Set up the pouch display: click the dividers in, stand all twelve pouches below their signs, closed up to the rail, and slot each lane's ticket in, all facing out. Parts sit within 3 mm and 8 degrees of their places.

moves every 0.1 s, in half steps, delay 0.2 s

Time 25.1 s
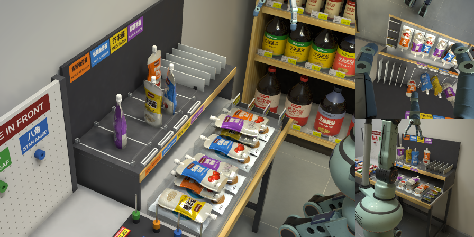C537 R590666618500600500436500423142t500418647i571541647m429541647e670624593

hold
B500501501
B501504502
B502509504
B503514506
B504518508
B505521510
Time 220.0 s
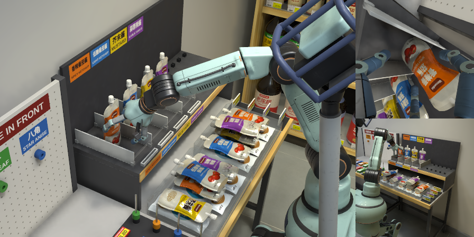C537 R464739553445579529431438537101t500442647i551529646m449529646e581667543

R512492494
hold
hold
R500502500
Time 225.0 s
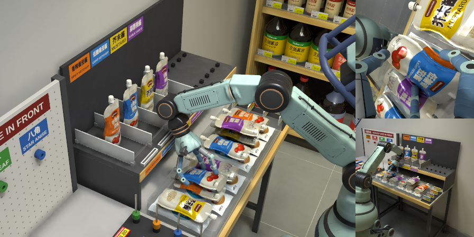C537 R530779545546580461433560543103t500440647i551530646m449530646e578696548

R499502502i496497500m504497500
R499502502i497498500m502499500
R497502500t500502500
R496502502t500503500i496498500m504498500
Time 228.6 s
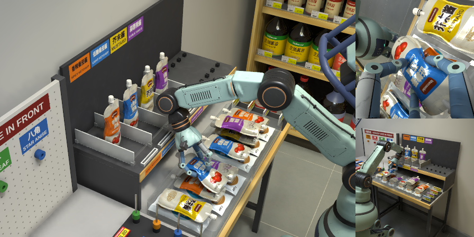C537 R530772545546580461432560543046t500474645i528515647m469517647e579694548

Rm508496498
Rt500502500i492496498
R500496500502500501500t500500501i496499499m504499499
R503490500509500509500t500502499i493497498m507497498
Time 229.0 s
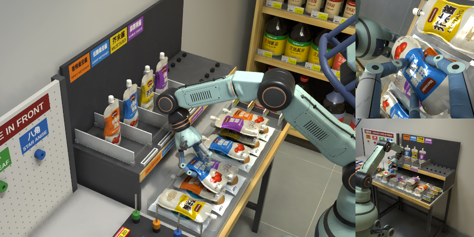C537 R530772545546580461432560543045t500475646i528515647m469517647e579694548

R506484495516502519500t500501500i496499499m504499499
R511472491527502532500t500503499i492497498m508497498
R517464487537502544500
R519458487543502550500
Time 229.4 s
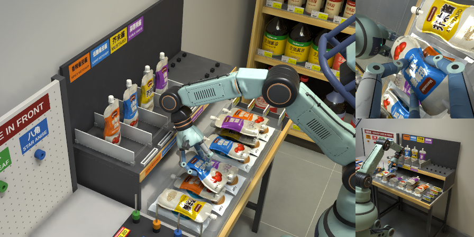C537 R530771545540585466429553547043t500477645i528514647m469516647e583688546

R521456485541502552500m508497498
R518452486541500549500i492497498
R515446486539500545500t500501500
R511436491532498538500t500501500
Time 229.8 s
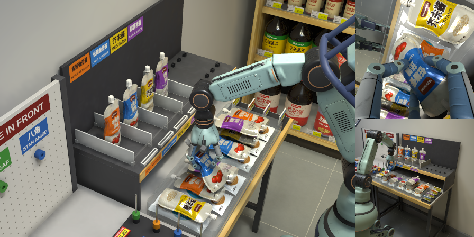C537 R533764543506599492418510557041t500478645i527514647m470516647e607667537

R505428496522496528500
R493424507515494521500t500502500m508498498
R480420518511492515500
R466420530509492511500i492498498m508498498
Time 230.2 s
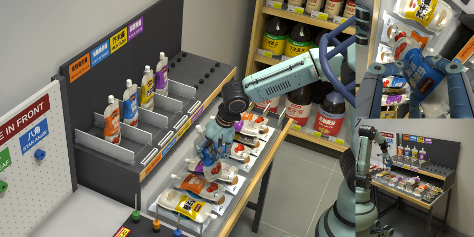C537 R535751542478596515420473554040t500479645i526513647m470515647e629658533

R451418541508494513500
R439424547508494513500t500502499m508497498
R434430551509494514500
R427442553510494517500
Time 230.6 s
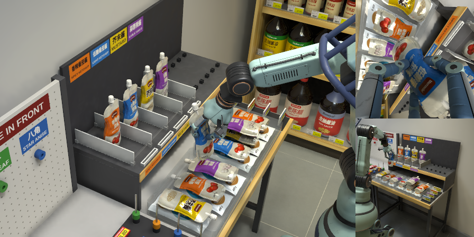C537 R529735546468593520421462548039t500480646i526513647m471515647e633657533

R425454552510494517500m508498498
R423472548510496517500
R424486544510498517500
R424496544508498516500
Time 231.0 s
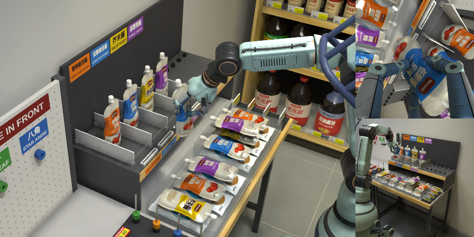C537 R512720559456587524424450541038t500480645i526512647m471514647e625659534

R424502544508500513500
R428504539506500509500
R441504531
R460502521
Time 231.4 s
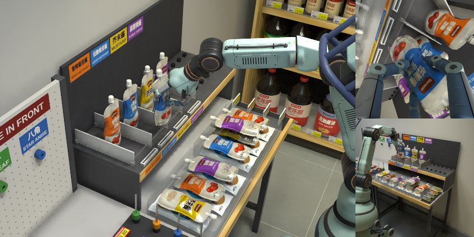C537 R495719568447580528429440537038t500480645i526512647m471514647e613664536

R476500512
R491498506
hold
R500498500
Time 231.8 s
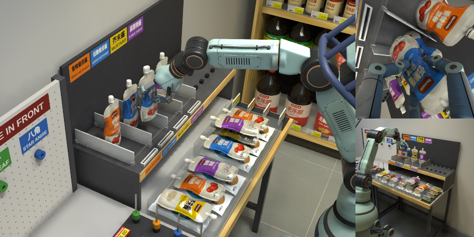C537 R485719573446579528430439536038t500480645i526512647m471514647e603669538

hold
hold
hold
hold
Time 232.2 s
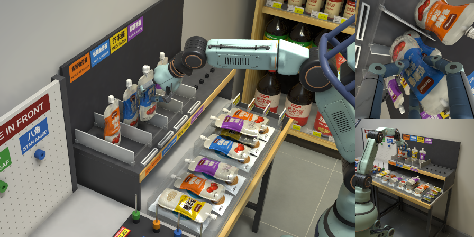C537 R484719574445579529430438536038t500480645i526512647m471514647e603670539

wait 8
R497504500500498500500
R492512504500494500500
R487524508500490500500
R487530508500488500500
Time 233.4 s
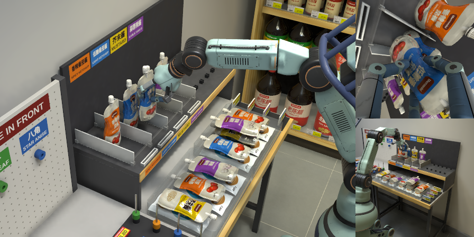C537 R484720574445579528430438536038t500480645i526512647m471514647e603670539

R488538506499488502500
R490542503499492502500
R496544502500496500500
R500542500
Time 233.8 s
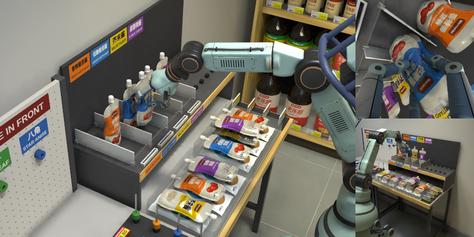C537 R481726575443579523427438530037t500480645i526512647m471514647e600672540

R500532500
R500526500
R501518498
R501514498
